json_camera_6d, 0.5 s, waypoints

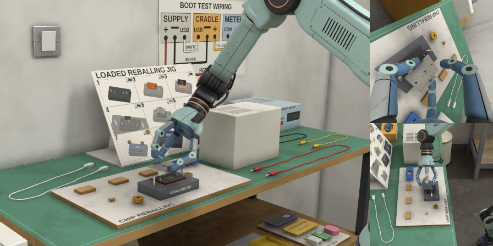R -55 91 1245, -53 79 -32, -84 -44 31, 52, tips 0 -35 147, 25 14 145, -31 20 147. Camera 445, 2 -98 -22
{"arm": {"position": [-0.055, 0.091, 1.245], "rotation": [-0.108, -0.434, -0.894, -0.843, -0.437, 0.314], "gripper": 0.052, "thumb": [0.000, -0.035, 0.147], "index": [0.025, 0.014, 0.145], "middle": [-0.031, 0.020, 0.147]}}

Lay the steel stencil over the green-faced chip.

{"arm": {"position": [-0.044, 0.105, 1.223], "rotation": [-0.111, -0.436, -0.893, -0.847, -0.429, 0.314], "gripper": 0.037, "thumb": [0.000, -0.030, 0.146], "index": [0.025, 0.014, 0.145], "middle": [-0.026, 0.013, 0.145]}}
